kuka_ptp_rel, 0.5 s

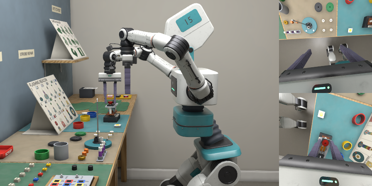R joints 127 26 -118 85 -56 85 138, 493 -149 123, 0 0 -100, 100 1 0, 41. L joints 147 36 -117 95 -46 98 -129, 397 193 242, 0 0 -100, 0 -100 0, 128. Torso joints 208. Base. Camera 414 1798 476, -5 -99 -15, -100 5 0

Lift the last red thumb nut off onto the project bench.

R: PTP_REL {A1 1.26, A2 -0.87, A3 -2.33, A4 -0.35, A5 1.88, A6 -1.12, A7 7.10}
R: GRIP(1.0)
L: PTP_REL {A1 -0.05, A2 0.01, A3 -0.02, A4 0.04, A5 -0.04, A6 -0.06, A7 0.00}
